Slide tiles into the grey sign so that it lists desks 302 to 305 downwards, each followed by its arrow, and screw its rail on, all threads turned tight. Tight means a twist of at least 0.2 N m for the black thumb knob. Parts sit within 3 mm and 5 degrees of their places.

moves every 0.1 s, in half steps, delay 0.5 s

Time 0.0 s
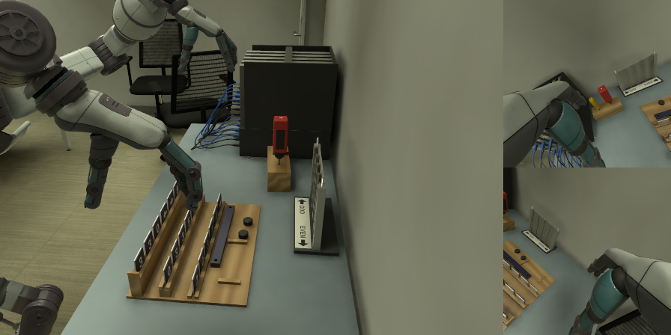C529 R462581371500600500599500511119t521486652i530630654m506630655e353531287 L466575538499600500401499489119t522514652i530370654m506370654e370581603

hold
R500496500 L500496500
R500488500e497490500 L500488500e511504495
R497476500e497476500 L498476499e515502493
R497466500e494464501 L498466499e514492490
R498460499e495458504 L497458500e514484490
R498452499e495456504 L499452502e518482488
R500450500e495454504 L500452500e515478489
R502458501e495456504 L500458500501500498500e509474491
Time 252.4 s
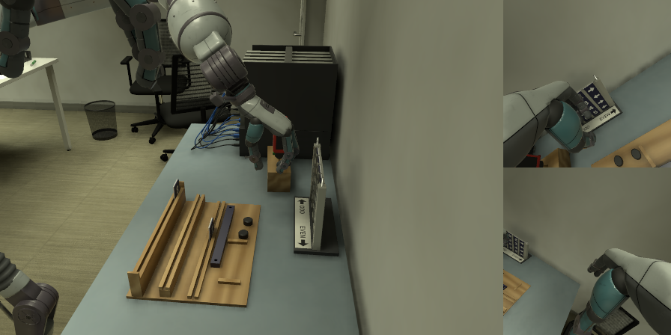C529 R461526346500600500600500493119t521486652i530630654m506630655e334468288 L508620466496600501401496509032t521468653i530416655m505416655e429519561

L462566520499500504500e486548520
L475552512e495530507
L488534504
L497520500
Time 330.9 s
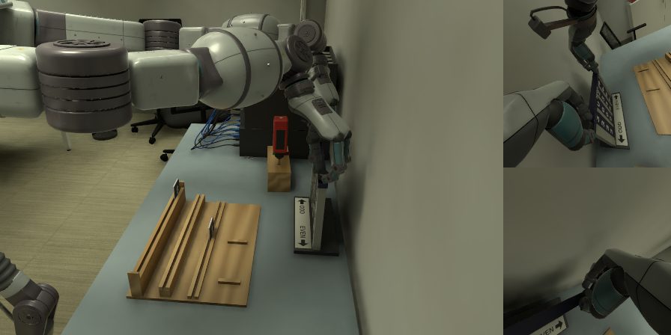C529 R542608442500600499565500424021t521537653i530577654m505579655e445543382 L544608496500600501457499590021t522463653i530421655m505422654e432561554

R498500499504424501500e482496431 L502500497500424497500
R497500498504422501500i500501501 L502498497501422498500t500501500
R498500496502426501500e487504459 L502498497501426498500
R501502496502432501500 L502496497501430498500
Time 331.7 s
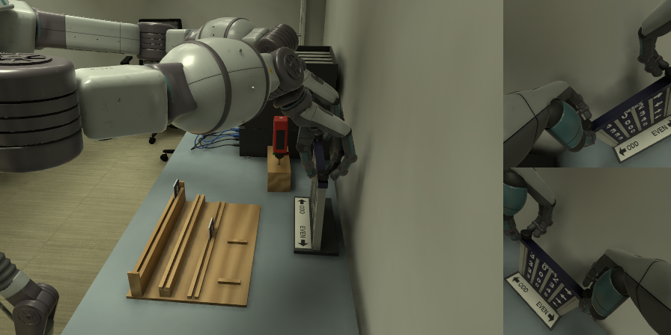C529 R540608442500600499595500530027t521534653i530582655m505582654e439541349 L544608496500600500400500496028t522466653i530418654m505418654e425563563

R501502498502436501500t501499501i500498500 L501498498503434500500i499498500
R500500497502438501500t501503501i500495500m500496500e511526544 L501500498502438501500t500497500i499502500m501503500
R500500500502442501500t500504500i500494499m500495500 L501500498502440501500t500496500m501504500
R500500500502458501500t500506500i500495500m500495500 L500500500502456501500m500504500
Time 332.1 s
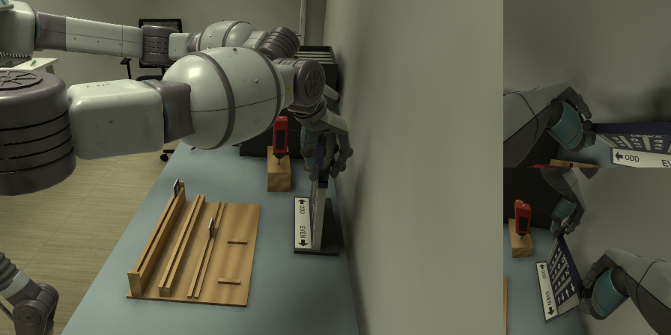C529 R540608441500600499571501571027t521534653i530582655m505582654e438547347 L545608496500600499413499450028t522466653i530418654m505418654e430565555

R499502502500480500500t500502500i500498500m501500500 L500500500t499497500i500503500m500504500
Rt500505498i500497499m500500499 Lt499497500m500503500
R500500500499502502500t500509497i500494498m500499499 Lt500502500i500503500
R502500501499520502500t500510497 L500500500502518501500i500500501m500499500
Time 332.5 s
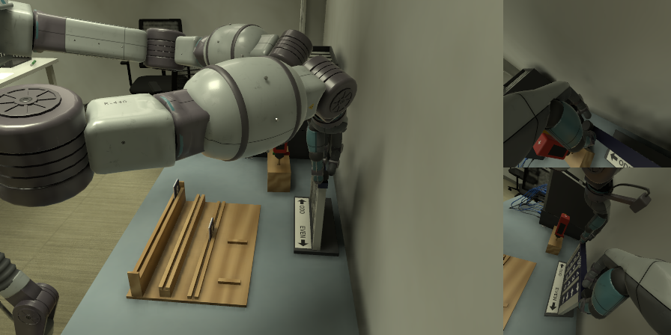C529 R540608441500600500532500595022t522536653i530578655m505579654e440553356 L545608496500600499444499417025t522464653i529419654m506420654e437565543

R502500501500546500500e490482451 L500500500502544501500t500497499i500501500m500501499e479492547
R499500502500562500500 L497500500500562500500t500492499i500502499m500502499
R499498502501568498500t501509498 L497498500498568499500t501490498i500504498m500503499
R502500504501566498500 L499500502498566499500m500503499
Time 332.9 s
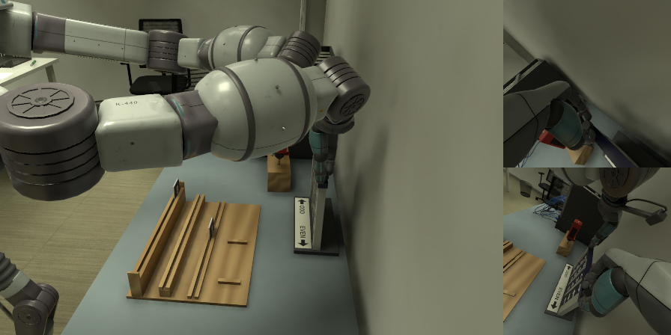C529 R540608441500600500524500597018t522538653i530575654m506578654e441553359 L545608496500600500452500412021t522463653i529421654m506423655e439565540

R502500504501564498500i499494498m500497499 L499500502498564499500t500493498i500505499m500504499e467494557
R502500504500564500500e497496493 L499500502497566500500t499493498
R502500501500566500500 L499500502497568500500e471486548
R503500502500570500500 L500500503497570500500
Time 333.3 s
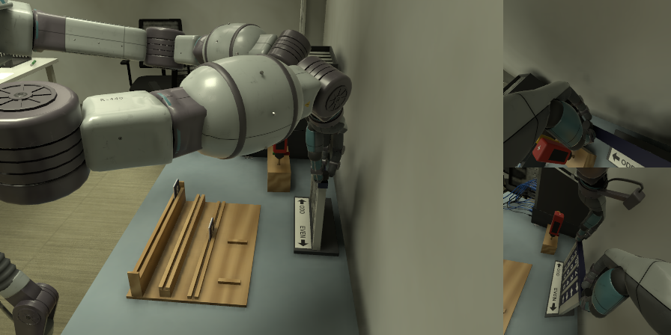C529 R540608441499600500555501583017t521539653i530575654m505577654e439550352 L545608496500600501426500433019t522461653i529421654m506423654e435564547

R503498502498572499500 L499500502497572500500e479486534
R503498502498574499500 L499500502497574500500
R502500501498574499500 L499500504497572500500
R502498501498574499500 L499500502497572500500
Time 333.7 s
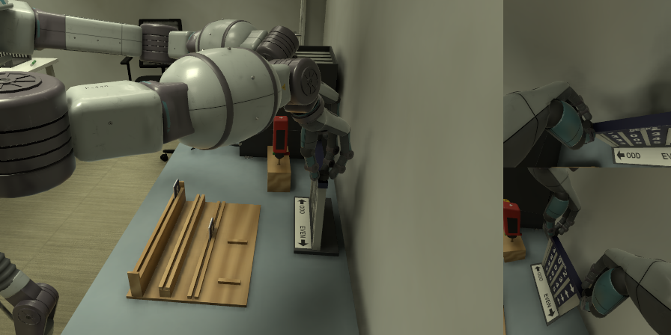C529 R541608442499600501590500543017t520539653i530575654m505577654e438546347 L544608496500600501402500482018t523461653i530422654m505424654e427563561

R503498500497572500500 L499502502497572500500
R503498500499572502500e516498578 L500502503499574502500
R503498500499574502500 L500502503499574502500
R503498500497576500500 L499502502499574502500
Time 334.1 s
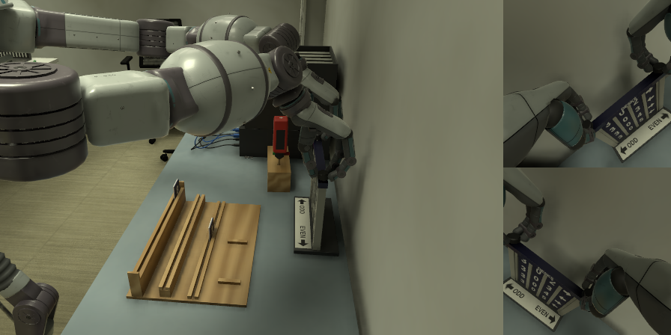C529 R541608442500600501600500491017t521539653i530575654m505577654e441544354 L544608496500600501406499535018t523461653i530422654m505424654e424561566

R503498500497580500500e510504607 L499502502499578502500t498493498
R502498501497580500500t503507499i500496499m501499500 L500502503500580503500t498494499i500504499m501503499
R500498500497554500500t501503500i500498500m500499500 L500502500500556503500t499498500i500502500m500501500
R500500500499522502500t501500500i500501500m500500499 L500502500502522501500t501500500i500499500m500501500
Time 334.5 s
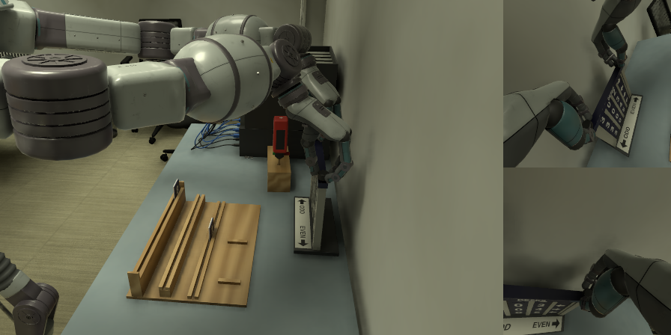C529 R542608442500600501581501441017t521538653i530575654m505577654e444544370 L544608496500600500437500578018t523461653i530422654m505424654e427563561

Rt500499500m500500499 Lt501500500m500499500
Rt500499500i500501500 L499502502502500501500t500501500i500499500m500499500
R499500502t500499500i500501500m500501500 L500502500i500499500m500498500
Rt500497500i500503500m500502500 Lt500503500i500497500m500498500
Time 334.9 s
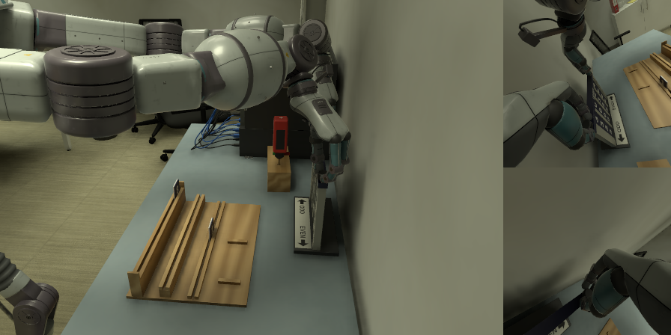C529 R542608442501600501543500410017t521539653i530575654m506578654e445546386 L544608496500600499482501598018t522461653i530422654m506424654e434562550

Ri500504500m500503500 Lm500497500
Rm500503500 Lm500498500
Ri500503500m500501500 Lt500501500i500501500m500497500
R500500500500484500500 L500500500500484500500t499501500i500501500
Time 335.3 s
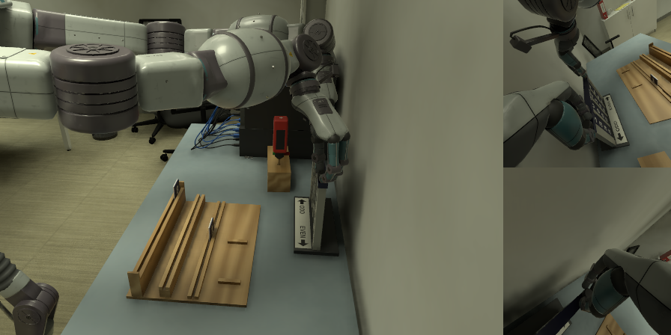C529 R542608442500600500539500408020t521537653i530576655m505579654e445546391 L544608497500600500486500599021t523462653i530420654m505422655e437561546

R499500502500462500500t501500500i500502500m500500501e499490446 L501500498500460500500e470506550
R498500499500442500500 L498500499500440500500t499501500i500499500
R496498499500430500500 L498496499500430497500
R494502498502424501500e490494403 L498498499500424497500
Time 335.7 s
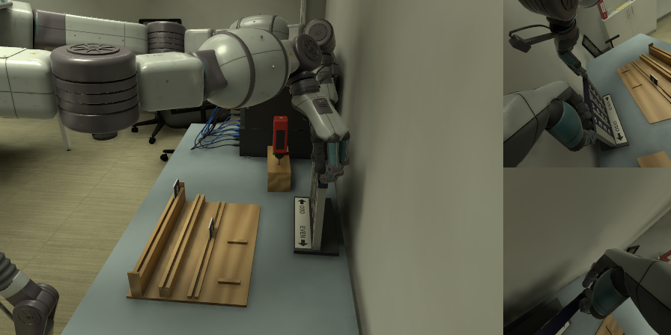C529 R542608442500600500539500408026t520534653i530580654m505582654e445546391 L544608497500600500486500599026t523465653i530418654m505419655e437561546

R497500500502424501500 L500498497498424496500
R498500499503426500500 L501498496498426496500
R497504500503426500500e483502420 L501502498498428499500
R498502499502426501500 L503498500498426499500
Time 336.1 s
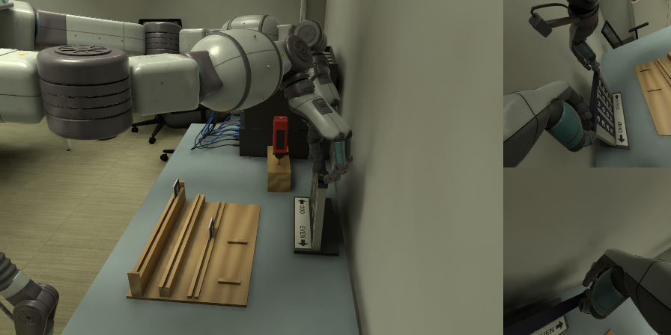C529 R542608442500600499571499429027t521534653i530582655m505582655e445544376 L544608496499600501449499586028t522466653i530418654m505418655e430562557

R498498499502426501500e484492440 L502498497500426497500
R497500498503424502500 L502500497501426498500
R498498499504426501500e487504456 L501498498501428498500
R501500496504432501500 L501498498501430498500
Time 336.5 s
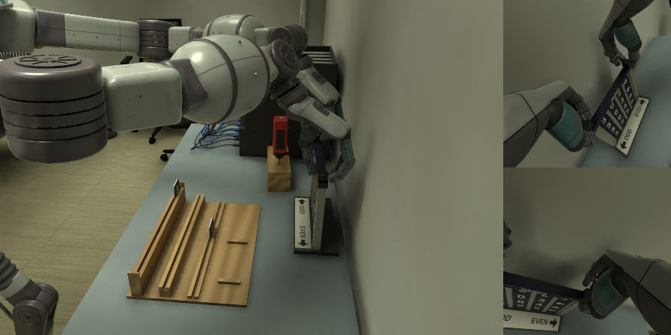C529 R541608442500600499597500477027t521534653i530582655m505582655e442544359 L544609496499600500412499547028t522466653i530418654m505418655e424561566

R501500496503434500500 L503500500501432498500
R501500498502434501500 L504498498503434500500
R500502500502434501500 L503500500502434501500
R500500500502434501500 L503500500502434501500e536498442
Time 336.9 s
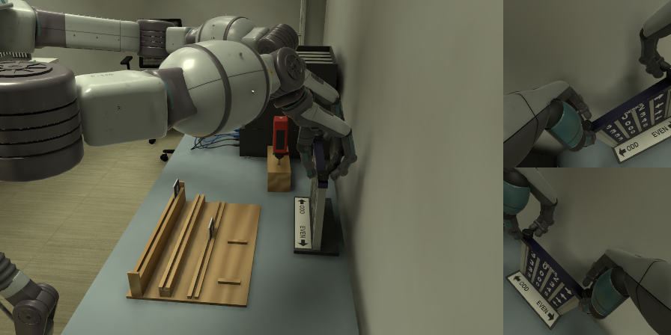C529 R540608442500600499595500532027t521534653i530582655m505582655e439543348 L544608496500600499400500495028t522466653i530418654m505418655e425561564

R500502497502436501500t500501500i500499500m500498500 L502500501503436500500t500499500m500501500
R501500498502440501500t500505500i500496500m500495500 L501498498503438500500t500496500i500504500m500505500
R500502500500444503500i500495500m500494500 L500502500502442501500
R500500500500462503500t500505500i500495500e511500544 L500500500503462502500t500496500i500504500m500505500
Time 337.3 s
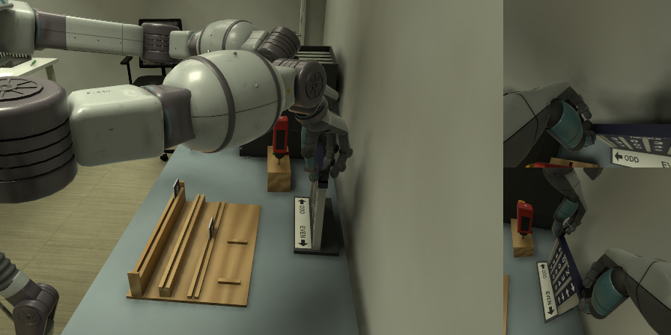C529 R540608441501600499569500572027t521534653i530582655m505582655e438549348 L545608496500600499415499448028t522466653i530418654m505418655e431563555

Rt500501500i500500499m500499500 Lt500499500m500501500
Rt500505498i500499499m501499499 L500500500t500498499
R500500500498502499500t500508498i500497499m501498499 L500500500500502500500t500494498i500503499m501502499
R502500501498524499500t500508498 L500500500500522500500e490492525
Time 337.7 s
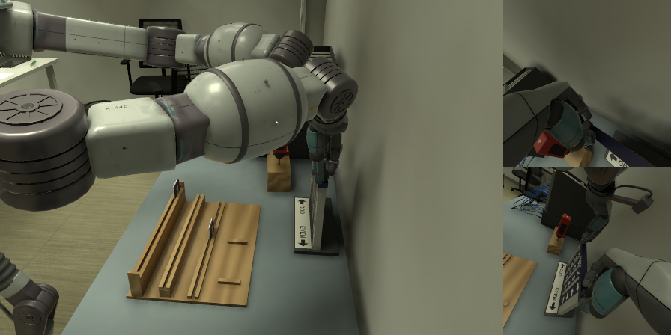C529 R540608441500600500530500595021t522537653i530579655m505578655e440554357 L545608496501600499446500416022t522463653i530420654m505422655e438564543

R500500503500550500500t500506499i500498500 L499500502500550500500i500504499
R498498503500564500500 L499498502500564500500m500503499
R499500504501566498500t500508498i499498499m500497499 L499500502500568500500t501493499
R500500503501566498500t501508498i499497499m500496498e493462465 L499500502498566499500i500504499e465494561
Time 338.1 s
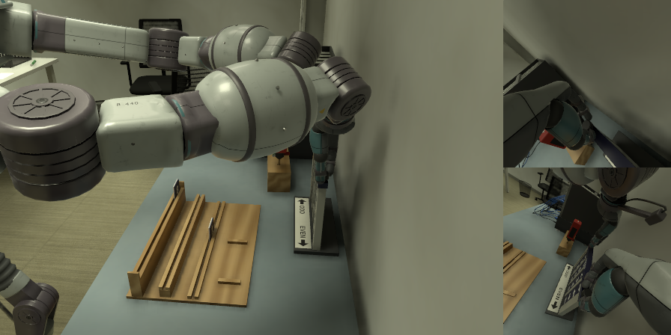C529 R540608441500600500524500597019t522538653i530577654m506577655e441554359 L545608496500600500452500413020t522462653i530421655m505422655e439564540

R500500503501564498500t501509498e497470480 L499498502497564500500t500492498
R502500504500564500500 L499498502497566500500
R502500504500568500500i500496499 L499500502497570500500t499491498i499505499m500503499e469488547
R503498502498572499500 L499500502498572499500
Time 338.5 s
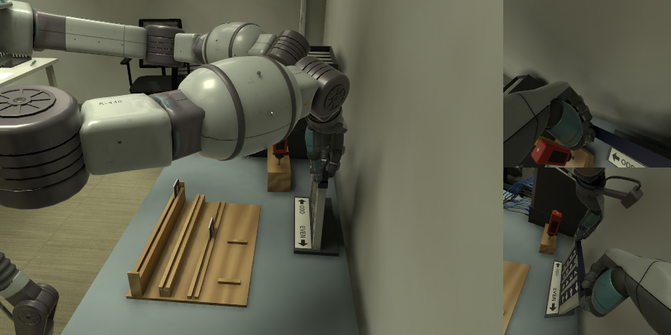C529 R540608441500600500562500578018t521538653i530576654m506577655e439550349 L545608495500600501420500440018t522462653i530423654m506423654e433563551

R503498502498572499500 L499500504498572499500e479488534
R503500502498572499500 L499500504497572500500
R503498502498572499500 L499500504497572500500
R503498502498574499500e517490563 L500500503497572500500
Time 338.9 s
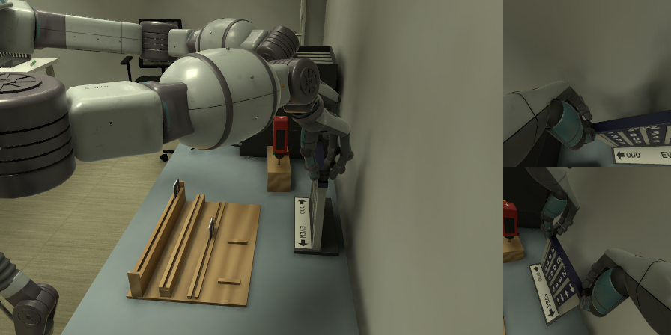C529 R541608442499600501592500540017t521539653i529576654m506577654e438544347 L544608495499600501401500485017t523461653i530423654m506424654e427561562

R503498502497574500500 L500500503499574502500t498492498i500505498
R504498501497574500500 L502502504499574502500
R503498500497572500500e514500588 L502502504499572502500
R503498500497576500500 L500502503499576502500
